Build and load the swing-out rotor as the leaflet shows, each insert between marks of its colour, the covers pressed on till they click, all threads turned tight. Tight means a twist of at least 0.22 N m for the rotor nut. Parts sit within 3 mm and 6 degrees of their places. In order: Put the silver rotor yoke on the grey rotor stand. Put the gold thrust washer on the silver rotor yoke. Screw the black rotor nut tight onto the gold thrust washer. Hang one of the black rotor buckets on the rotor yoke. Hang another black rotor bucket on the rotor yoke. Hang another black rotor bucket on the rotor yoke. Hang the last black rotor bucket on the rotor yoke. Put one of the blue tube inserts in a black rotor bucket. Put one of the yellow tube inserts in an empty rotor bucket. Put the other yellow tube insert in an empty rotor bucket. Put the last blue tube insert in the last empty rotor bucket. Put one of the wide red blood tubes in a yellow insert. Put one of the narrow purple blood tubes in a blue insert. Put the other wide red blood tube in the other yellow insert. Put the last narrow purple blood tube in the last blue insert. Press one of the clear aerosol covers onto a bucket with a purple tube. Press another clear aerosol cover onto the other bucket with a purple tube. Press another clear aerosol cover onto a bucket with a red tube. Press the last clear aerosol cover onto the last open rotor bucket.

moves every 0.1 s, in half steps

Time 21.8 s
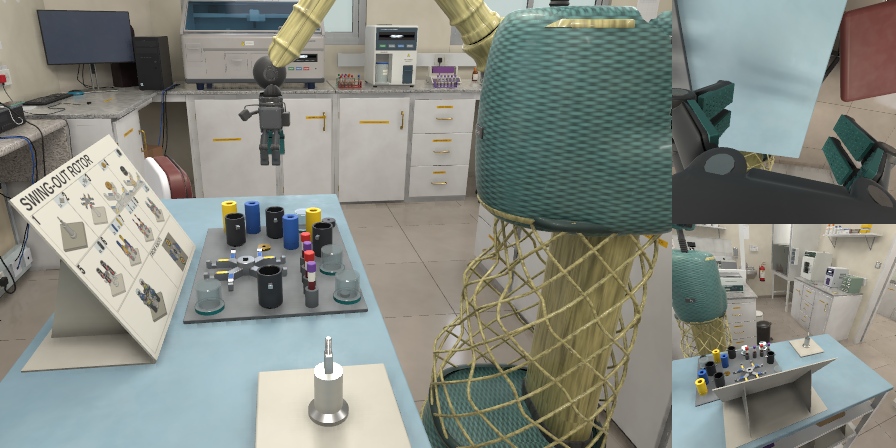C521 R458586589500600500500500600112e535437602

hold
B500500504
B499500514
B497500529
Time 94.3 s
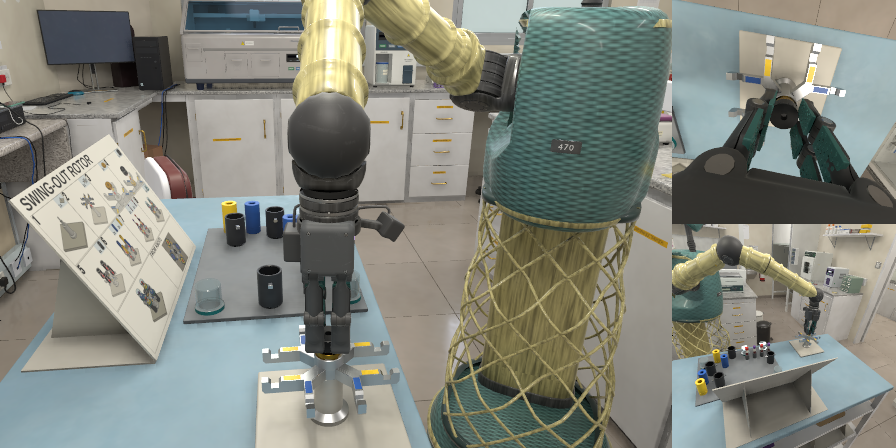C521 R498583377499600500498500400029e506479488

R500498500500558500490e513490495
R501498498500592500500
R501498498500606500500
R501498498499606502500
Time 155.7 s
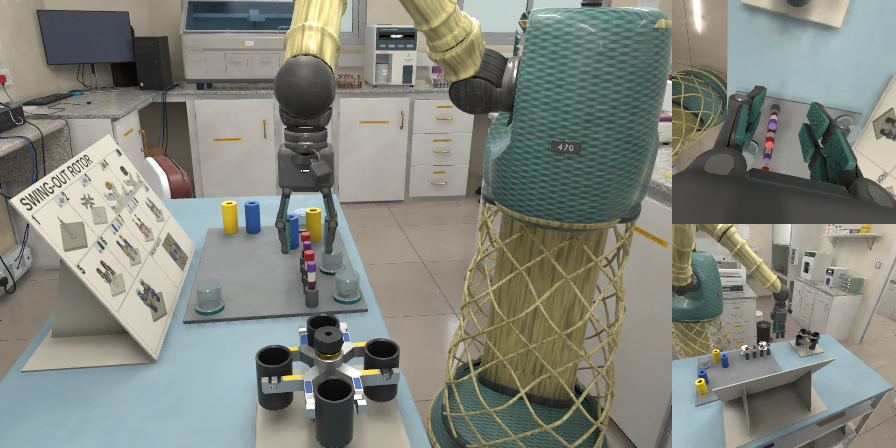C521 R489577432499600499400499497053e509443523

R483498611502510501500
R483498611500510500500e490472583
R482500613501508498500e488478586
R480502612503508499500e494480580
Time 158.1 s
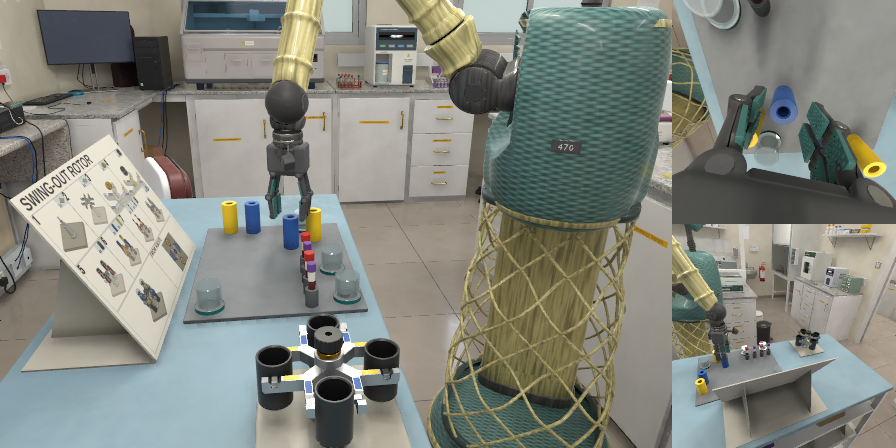C521 R476594510500600500402500520053e503435568

R503512499
R501506498
hold
hold
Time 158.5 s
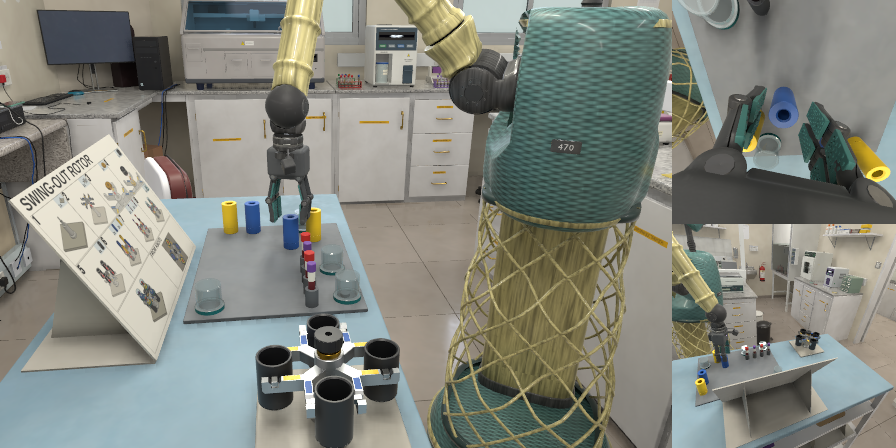C521 R476595509500600500402500520053e503436566

R502498501500500500460
R502498501500500500460
R500500500500500500460
R501500498500498500468
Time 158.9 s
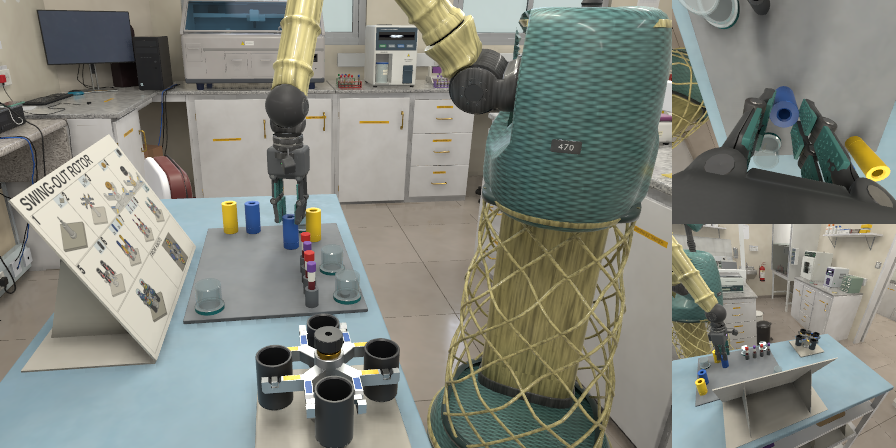C521 R476595509500600500402500520032e503436567

hold
R500500500500500500500
hold
hold
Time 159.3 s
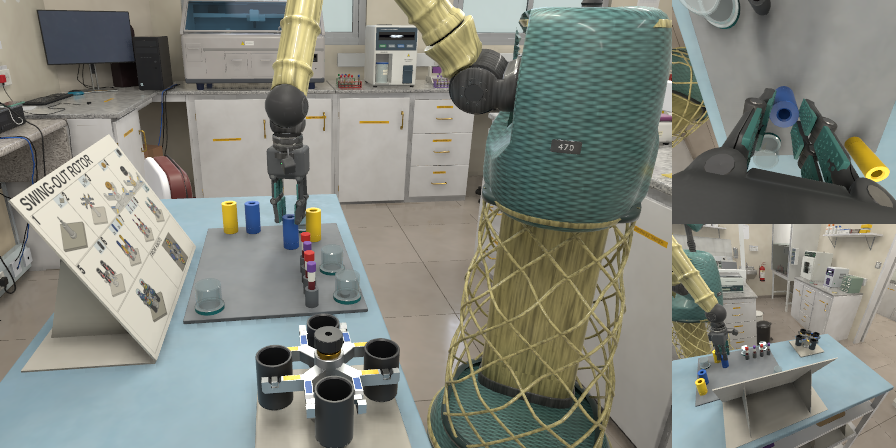C521 R476595509500600500402500520032e502436567

R501484498
R501464496e514488529
R503436485
R505416475
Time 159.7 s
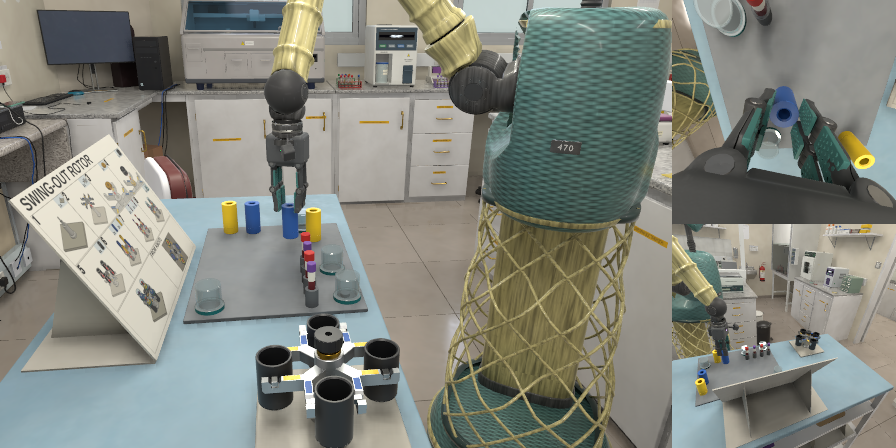C521 R476586507500600500402500520032e506433572

R507408457
R510410439e528476512
R513420424e521484495
R514430415
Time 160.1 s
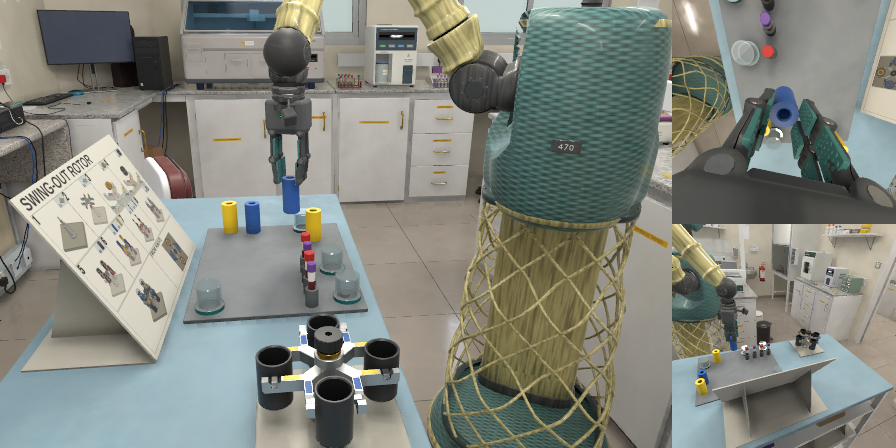C521 R478569496499600500402499520032e512427574

R516442405
R518452399
R518464394
R518476391e499508430
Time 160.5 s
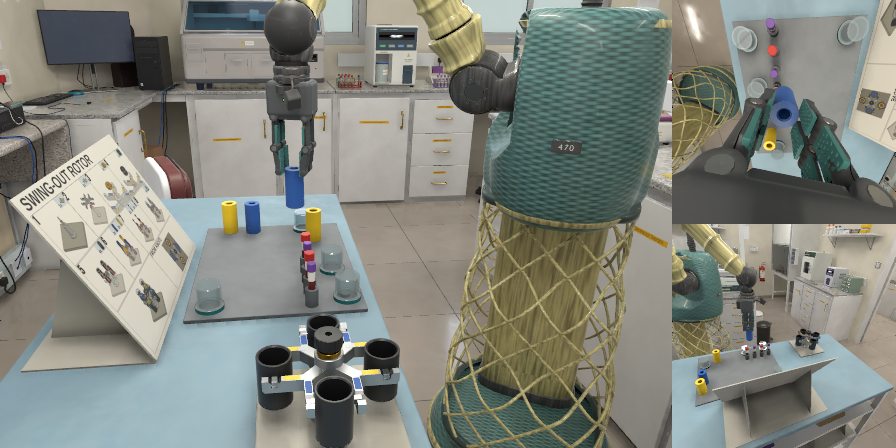C521 R482557472500600501402499520032e515426562

R517486389e497512423
R517494389e498516417
R519498390
R519500390
